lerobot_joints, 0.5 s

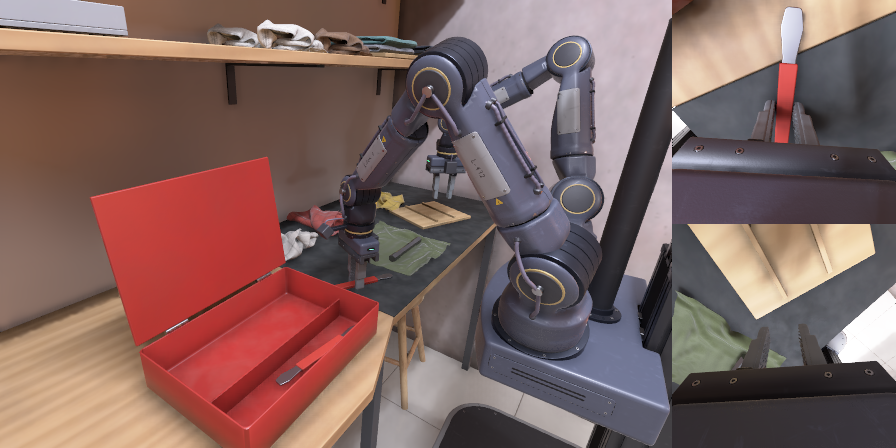R joints -9 14 -18 107 -18 58 52, 407 -292 116, 0 0 -100, -77 -64 0, 34. L joints -9 34 -2 108 -27 43 87, 440 168 13, 0 0 -100, 86 -51 0, 22. Torso joints 441. Base. Camera 57 845 471, 51 -77 -38, -83 -56 2
{"right_j1.pos": -9.3, "right_j2.pos": 14.0, "right_j3.pos": -17.5, "right_j4.pos": 107.1, "right_j5.pos": -18.4, "right_j6.pos": 58.2, "right_j7.pos": 52.4, "right_grip.pos": 31, "left_j1.pos": -8.8, "left_j2.pos": 34.5, "left_j3.pos": -2.5, "left_j4.pos": 108.0, "left_j5.pos": -27.2, "left_j6.pos": 43.3, "left_j7.pos": 86.7, "left_grip.pos": 20, "t1.pos": 440.9, "forward.pos": 0.0, "left.pos": 0.0, "turn_left.pos": 0.0}

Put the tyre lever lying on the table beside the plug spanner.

{"right_j1.pos": -9.3, "right_j2.pos": 14.0, "right_j3.pos": -17.5, "right_j4.pos": 107.1, "right_j5.pos": -18.4, "right_j6.pos": 58.2, "right_j7.pos": 52.4, "right_grip.pos": 31, "left_j1.pos": -8.9, "left_j2.pos": 34.5, "left_j3.pos": -2.6, "left_j4.pos": 108.1, "left_j5.pos": -27.3, "left_j6.pos": 43.0, "left_j7.pos": 86.9, "left_grip.pos": 15, "t1.pos": 440.9, "forward.pos": 0.0, "left.pos": -0.2, "turn_left.pos": 0.0}
